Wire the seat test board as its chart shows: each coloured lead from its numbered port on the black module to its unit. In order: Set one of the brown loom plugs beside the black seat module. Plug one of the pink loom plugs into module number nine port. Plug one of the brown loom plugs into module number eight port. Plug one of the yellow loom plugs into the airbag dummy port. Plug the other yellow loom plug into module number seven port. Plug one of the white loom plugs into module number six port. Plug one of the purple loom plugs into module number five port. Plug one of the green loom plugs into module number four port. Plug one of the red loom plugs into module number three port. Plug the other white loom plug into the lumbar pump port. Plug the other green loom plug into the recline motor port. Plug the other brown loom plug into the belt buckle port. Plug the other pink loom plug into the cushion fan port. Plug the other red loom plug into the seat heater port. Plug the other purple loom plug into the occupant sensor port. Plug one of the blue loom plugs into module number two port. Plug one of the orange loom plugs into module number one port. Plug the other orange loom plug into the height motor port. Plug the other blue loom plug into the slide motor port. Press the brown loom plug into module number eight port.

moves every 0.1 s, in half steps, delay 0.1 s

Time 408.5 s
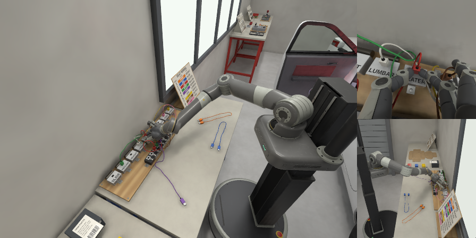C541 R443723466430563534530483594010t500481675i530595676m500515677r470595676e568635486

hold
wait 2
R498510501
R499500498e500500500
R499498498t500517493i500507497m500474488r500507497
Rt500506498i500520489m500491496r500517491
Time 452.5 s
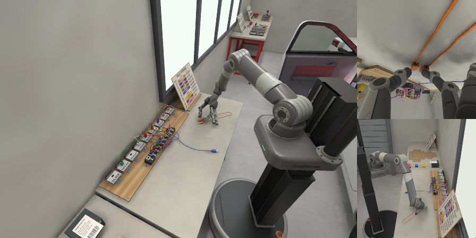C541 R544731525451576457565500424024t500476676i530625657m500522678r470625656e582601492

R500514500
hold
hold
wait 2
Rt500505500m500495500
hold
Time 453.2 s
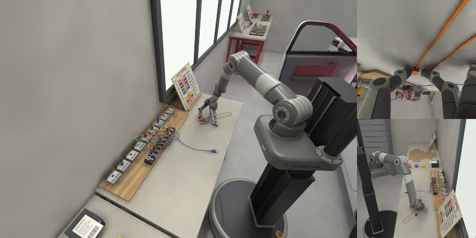C541 R544733525451576458565500424023t500476676i530625657m500522678r470625656e582603493

Rm500494500
Rt500505500m500494500
Rt500502499m500495498r500499501
Rt500507497i500497503m500488495r500494505
Rt500512495i500493506m500481491r500493506
Rt500514494i500491507m500481491r500493506
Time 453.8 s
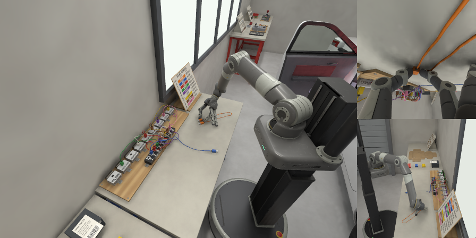C541 R544733525451576458565500424014t500479676i530625657m500517678r470624658e582603493

Ri500492507r500492506
Rt500514495i500492506m500482493r500492506
Ri500492506r500492506
Rr500492505
Ri500492506r500492505
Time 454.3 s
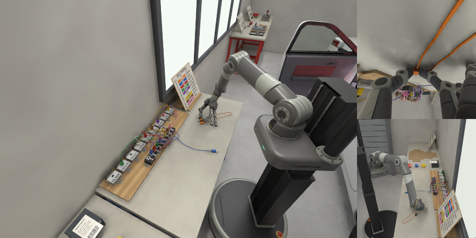C541 R545733525451576457565499424012t500480675i530619661m500516677r470612667e582603493

R497488500r500492505
R497464500i500492506r500492505
R493446482510496502500i500492505r500493504
R487438452523488500500t500509496i500492505m500487495r500496502
R477440424533482496500t500508497i500492505m500490496
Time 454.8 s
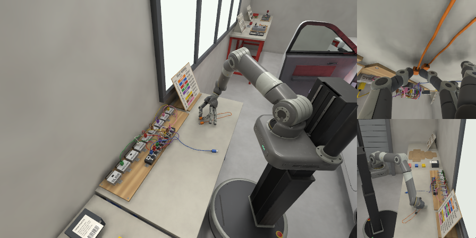C541 R544727524451577459566502425012t500480676i530611668m500516677r470600674e581596490

R469458399539476494500t500507498i500492505m500492497r500498501e466380414
R467478380541470493500t500508497i500492504m500489496e468396410
R466486373539468491500t500510496m500487495e470414409
R465486374536466491500t500511496i500496502m500485494r500499500e474428410
R460488378534462491500t500512495i500496502m500483493e476442416
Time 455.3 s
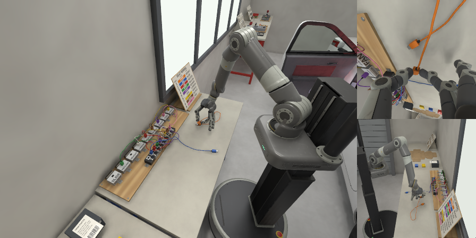C541 R536717496462590480582523447013t500480676i530599675m500516678r470597676e573566468

R454488380531458490500t500513495m500481493e476454419
R444490383529458492500r500498500e474468423
R437490387526456494500e471478426
R433490389523454497500e468484428
R430490392522454498500e469490430
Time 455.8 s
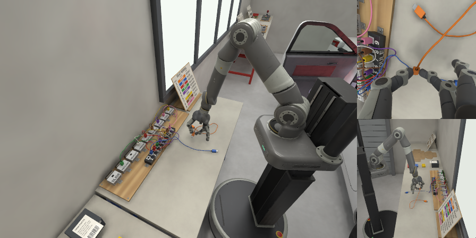C541 R522714463474596495596526491012t500480675i530595676m500516678r470595676e566554446

R432490393523454500500e477496446
R432490393524454504500e483500463
R430488392523456507500e482506471
R432488390526458510500e475510463
R432488390530460512500e469512446
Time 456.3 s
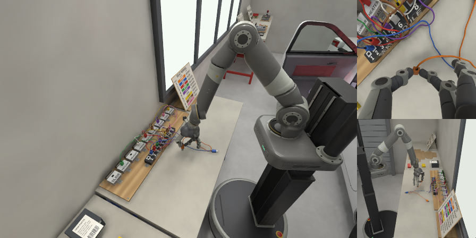C541 R505712436473596505591524535012t500480675i530595676m500516678r470594676e559553432

R429488393531462513500m500480491e463516429
R422488404534464514500e462522418
R411484422537468514500e465528418
R399480471538472515500
R393478520541474516500
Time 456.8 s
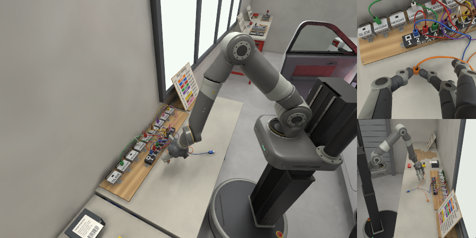C541 R481707406457587522566513574012t500480675i530595676m500516677r470594676e550558412

R393480553544476516500
R402492564542482517500
R423524552533488515500
R446548536520492509500
R472546523
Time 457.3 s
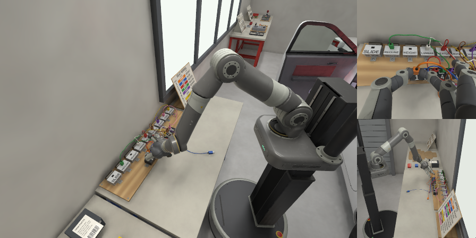C541 R454706417440569541549490587012t500480675i530595676m500516677r470594676e540571403

R489532512
R498516507501500502500
Rt500509497i500499500m500486495r500500501
Rt500506498m500492497
hold
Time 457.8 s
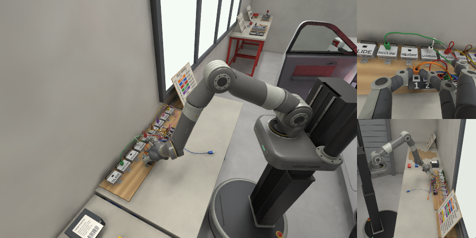C541 R450713420438565543548487587013t500480676i530594677m500516678r470595676e535579403

Rr500499500
Rm500491497
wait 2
R505504503500494500500
R512508506502486499500
R515508509503484500500
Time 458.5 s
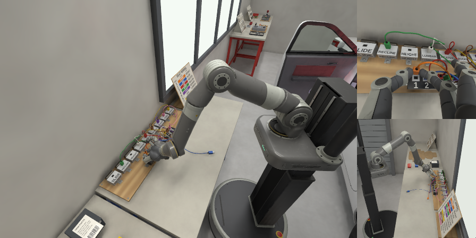C541 R451714420437565542545487589013t500480676i530594677m500516678r470594676e535579404

R515508509503486500500
R510512502
R503512500500498500500
R500512500
R500510500
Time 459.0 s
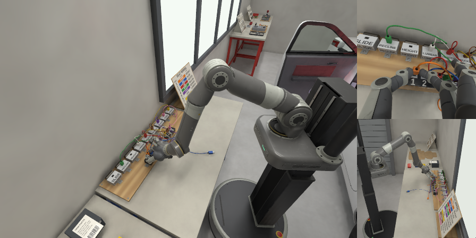C541 R453717421434565537537485592013t500480676i530594677m500516678r470594676e535580407

R500508500
R500508500
R500508500
R500510500
Rt500508498i500501500m500489496
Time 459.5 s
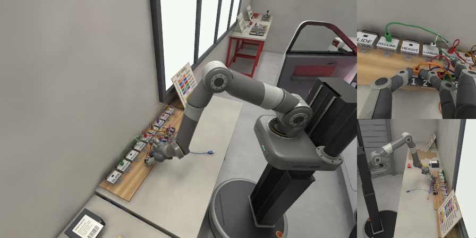C541 R453719421434565537537485592013t500480676i530594677m500516678r470594676e534582407

Rt500509497m500487495
Rt500510496m500485494
Rt500511496m500482493
Rt500513495m500481492
Rm500480492
Rt500516493i500500499m500476489r500501500
R498512501499508498500t500522490i500501499m500467483
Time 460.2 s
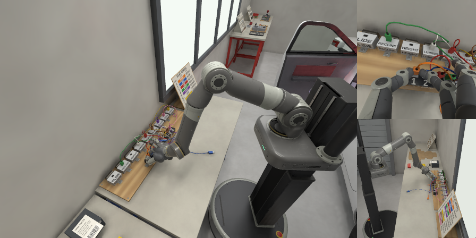C541 R453719421433565537537485592012t500481676i530595676m500516678r470594676e534583407

R497518500499514498500m500466482e491520486
R500524500500514500500t500522490i500501500e490524488
R498526501500510500500t500522490i500499500r500499500
R498528504499506498500
R498532504
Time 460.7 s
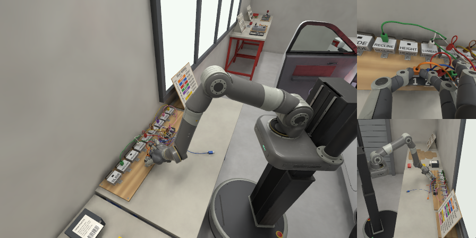C541 R453720420436564544545485588011t500482675i530595676m500516677r470595676e533585404

hold
R498530507
hold
hold
hold
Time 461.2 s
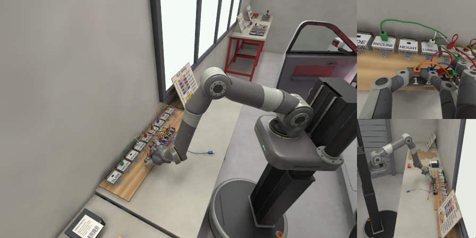C541 R453722420437564544546485587011t500482674i530595676m500516677r470595676e532587403

R500510503
R500500500m500466483
R500500500t500515494i500508497m500474488r500507497
Rt500504499i500519490m500491497r500517491
Rt500496501i500524486m500503501r500525485
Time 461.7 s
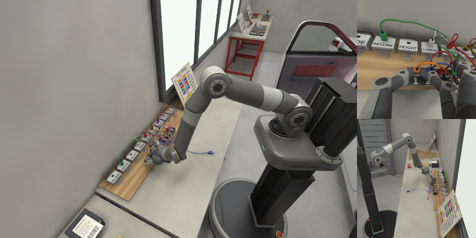C541 R453721420438565544546485587011t500482675i530596675m500516677r470596675e533586403

Rt500495501i500522485m500504501r500520487
Ri500514489m500504501r500514489
R498500501t500497501m500504501r500508493
R506494498t500499500r500504496
R514486491t500498500i500503497m500506500r500504496
